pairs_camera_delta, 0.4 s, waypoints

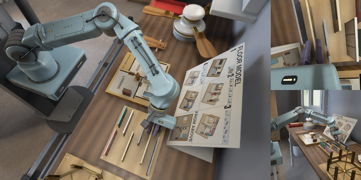R 59 162 607, -22 88 41, -93 -32 19, 14. Base. Camera 688, 0 -50 -87

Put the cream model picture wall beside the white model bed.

position x=+3 y=+12 z=+17 | base forward=+0 left=-1 turn_left=+0.0
